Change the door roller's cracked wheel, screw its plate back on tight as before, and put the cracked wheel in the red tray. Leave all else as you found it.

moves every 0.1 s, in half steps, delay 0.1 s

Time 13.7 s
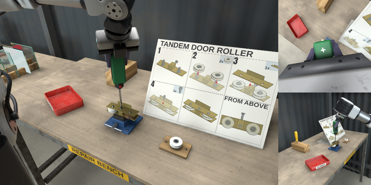C531 R481560396486585551597501525042e400506382

hold
hold
hold
hold
R501512502
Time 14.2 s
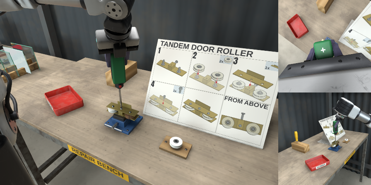C531 R481560396486585551597501525042e400506382

hold
hold
hold
hold
hold
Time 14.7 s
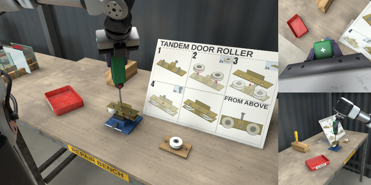C531 R481560396486585550597501525042e400506382

hold
hold
hold
hold
hold
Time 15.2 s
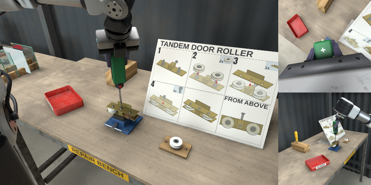C531 R481560396486585550597501525042e400506382

hold
hold
hold
hold
hold
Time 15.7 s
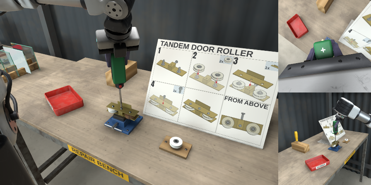C531 R481560396486585550597501525042e400506382

hold
hold
hold
R498512501
hold
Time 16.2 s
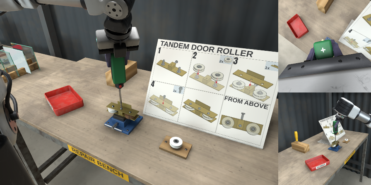C531 R481560396486585550597501525042e400506382

R501510502
R501504502
R498492501
R500472500
R499454507
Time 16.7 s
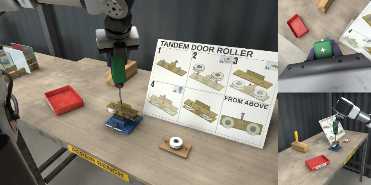C531 R481558396487586550597501525042e399506381

R495452528
R492462554
R488480585
R486496603
R485502610
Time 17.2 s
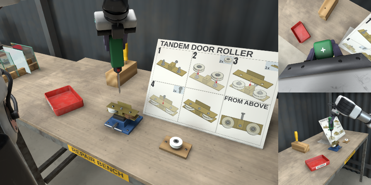C531 R479551410486586550597501525042e397505380

R485502610502502499500
R485502610
R483502611
R485500610e513524518
R485500610
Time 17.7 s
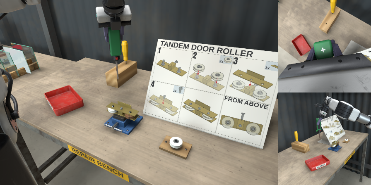C531 R475552441486586550597501525042e397512383

R487502610
R485502610502500499500
R487500610
R487504605
R490514588
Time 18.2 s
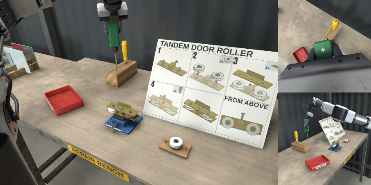C531 R471553467486586550597501525042e403516388

R493520565
R497516532
R500508509
R502502499
hold
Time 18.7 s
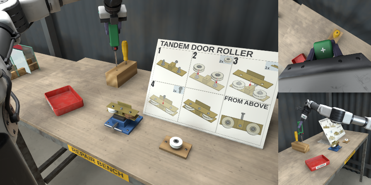C531 R470557479486585550597501525042e409520391

hold
hold
R498506496
R497516495
R498522496500498500500
R501520497
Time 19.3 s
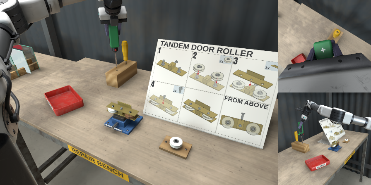C531 R470560478486585550597501525042e408521391

R502518499
R500520500
R500532500
R499546498
R499554498
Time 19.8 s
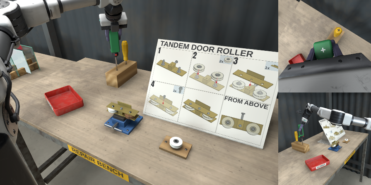C531 R470565478486585550597501525042e407523391

R500550500
R500536500
R502518499
R499506498e496512502
Re496510500
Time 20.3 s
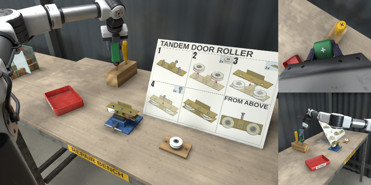C531 R470577478486585550597501525042e406529392

hold
hold
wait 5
R500498500500500500524
hold
hold
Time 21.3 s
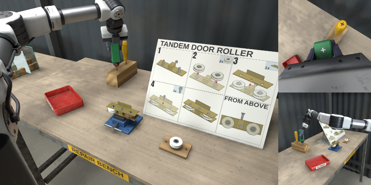C531 R470577478486585550597501525042e406529392

hold
hold
hold
R501502488
R507502468
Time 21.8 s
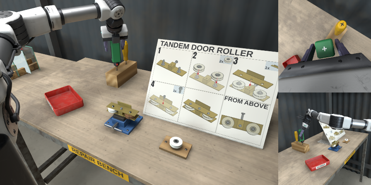C531 R470576478486585550597501525066e406529392

R513500448
R517500437
R519506432496506500509
R516514424487516501500
R516518416481524502500
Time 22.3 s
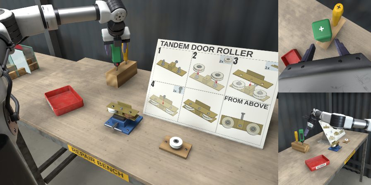C531 R474577463488586549597501522067e400527390

R517522404478530504500
R520524396475534503500
R520526394475534503500
R518526395475534503500e480516494
R517526393473534504500e486520498
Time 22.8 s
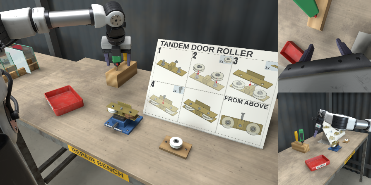C531 R478583438497594534600505494075e393529387

R519524392473534504500e491518500
R519524392473534504500e496518502
R518530395475534503500e500526504
R517534398475534503500e505526506
R515536407477530502500
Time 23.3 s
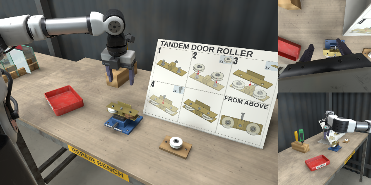C531 R482589413501599515594504466075e392533387

R513534423479526503500
R510526449486518502500
hold
R500502496
R500500500
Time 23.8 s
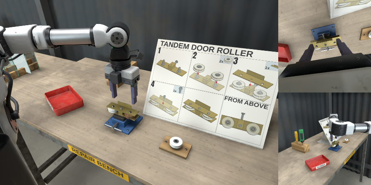C531 R485596396500600501586500448075e394538389

hold
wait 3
R501502502
hold
hold
hold
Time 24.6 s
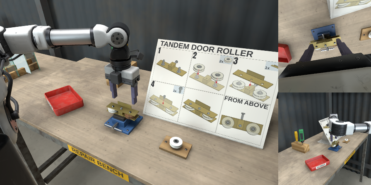C531 R485596396500600501586500448075e394538389

R497514499
R497528499498500501500
R497534499
R497528499500500500460
R497518499500500500460
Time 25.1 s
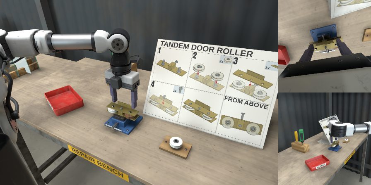C531 R484602396500600500586500448075e393541389

R498510501500500500460
R500504500500500500460
R500502500500500500460
R500502500500500500490
R500502500500500500490
R500502500500500500490
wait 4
R500492500
R500484500
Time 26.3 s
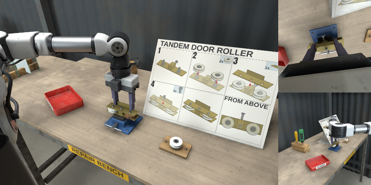C531 R484603396500600500586500449059e393541389

R500476500
R501474502
R499468512
R496464526
R491472553
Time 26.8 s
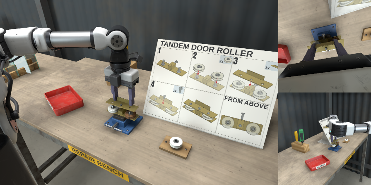C531 R484597397500600500586500448059e393538389

R488486580
R487496596
R486502599
R484518595502500499500
R485538586
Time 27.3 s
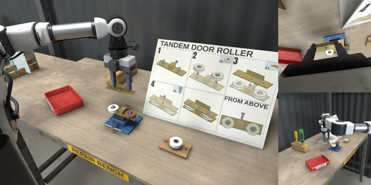C531 R481594419500600499586500448059e395538390

R490566564
R496582539
R499580516
R498562505
R500536500
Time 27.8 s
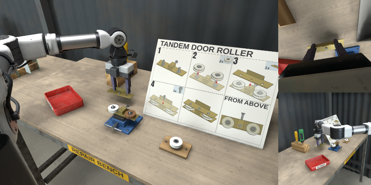C531 R479610431500600499586500448059e397546391

hold
hold
hold
hold
R500506500
R500512500
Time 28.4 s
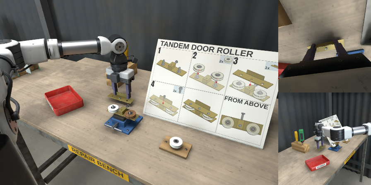C531 R479614431500600500586500448059e397548391

R500516500
R500514500
R500512500
R500510500500500500516
R500508500
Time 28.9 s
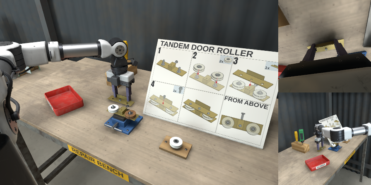C531 R479618431500600500586500448059e398550391

hold
R498502501
hold
hold
hold
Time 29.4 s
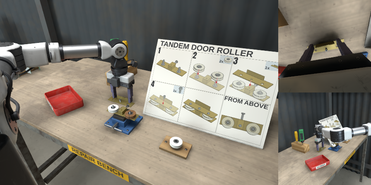C531 R479619431500600500586500448075e398550391

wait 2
R500480500
R502460499500498500474
R502438499500486500500
R501428497500472500500e500472500
R499428494500466500500
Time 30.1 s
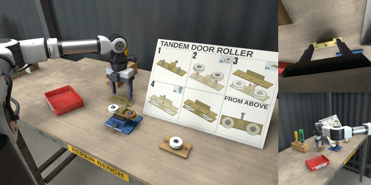C531 R479610431500600500589500454074e397545391

R503436488500464500500
R507448477500464500500
R510458465500464500500
R512474448498464501500
R515486438498462501500
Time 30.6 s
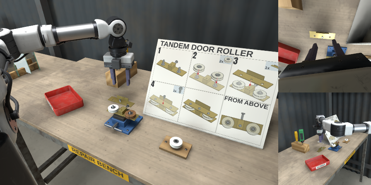C531 R480596425500600500599500485049e396538390

R518496430500464500500
R519500425500464500500
R518502424498464501500
R518502424498462501500
R520502423500464500500
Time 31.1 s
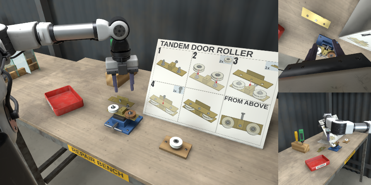C531 R485595407500600500598500518049e395536390

R520502423500464500500
R519510427500464500500
R515518438498464501500
R508524461498468501500
R504522480500476500500e502514504
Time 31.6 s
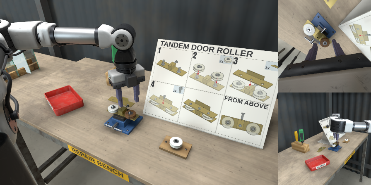C531 R489597388500600500587500549049e399534391

R501516493499486498500
R501506497
R500500500500500500500
hold
R500502500
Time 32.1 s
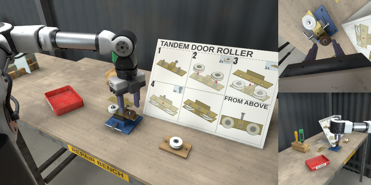C531 R490600387500600500583500556049e398536391

R502514499
R502528499
R502534499
R502530499500500500460
R502518499500500500460
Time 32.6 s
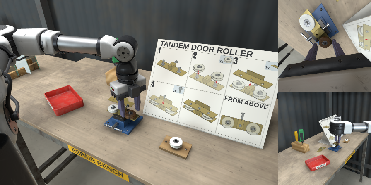C531 R490605387500600500583500556049e399539392

R501508502500500500460
hold
hold
R500500500500500500460
hold
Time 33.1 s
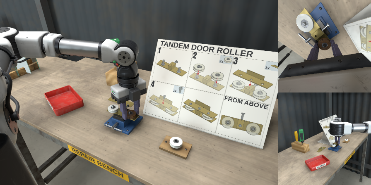C531 R490607387500600500583500556039e399540392

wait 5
R500474500
R496450502
R480446509
R457460522
R429478537
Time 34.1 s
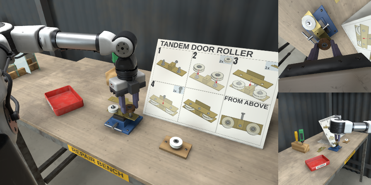C531 R489599388500600500583500556039e398536390

R408492549
R397498554
R397500554
R398500556
R396500557
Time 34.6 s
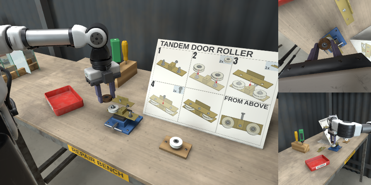C531 R466596400500600500583500556039e377535378

R396500557500500500500
R398500556
R398502556
R397504554
R399516553
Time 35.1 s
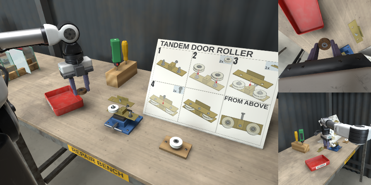C531 R436597416500600500583500556039e361538362

R404530551
R424544541
R449548528
R475532514
hold
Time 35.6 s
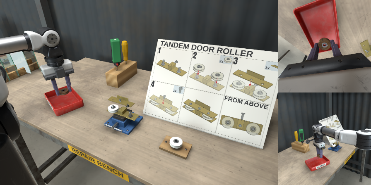C531 R418605426500600500583500556039e357542358

R500500500
hold
R500502500
R500520500
R500540500e498530501
R501550502e499532503
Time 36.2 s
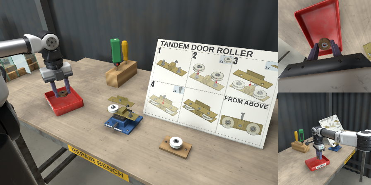C531 R417608427500600500583500556039e357544358

R500546500
R500532500
R500518500500500500514
R500510500
hold
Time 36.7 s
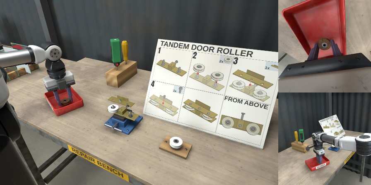C531 R417618427500600500583500556039e358549358

R500502500
hold
R500500500
hold
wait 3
R500468500
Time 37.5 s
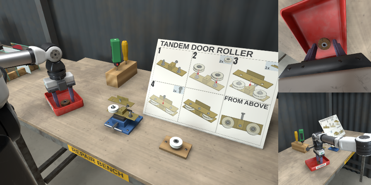C531 R417618427500600500583500556053e358550358

R504432498500500500503
R517408490
R534408478
R562430463
R583458451
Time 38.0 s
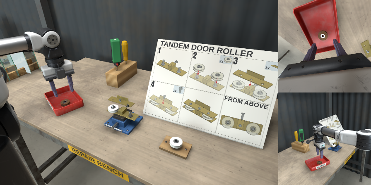C531 R420602425500600500583500556056e358541358

R595482443
R599494441e528500538
R599500441
R599502441
R600502439
